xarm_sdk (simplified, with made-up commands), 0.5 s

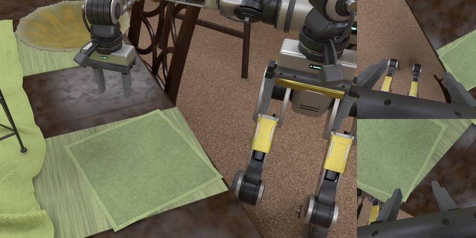R 367 -477 136, -1 1 -100, 6 -100 -1, 58. L 463 -44 271, 0 0 -100, 0 -100 0, 110. Camera 987 -71 670, -71 -27 -66, -36 93 1
right.set_servo_cartesian([367.3, -476.8, 135.6, -179.6, 0.6, 3.7])
right.set_gripper_position(450)
left.set_servo_cartesian([463.5, -44.5, 271.1, -180.0, 0.0, 0.1])
left.set_gripper_position(850)

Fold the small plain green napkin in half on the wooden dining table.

right.set_servo_cartesian([456.9, -538.2, 83.2, -179.7, 0.3, 8.3])
right.set_gripper_position(279)
left.set_servo_cartesian([463.6, -44.4, 271.0, -180.0, 0.0, 0.1])
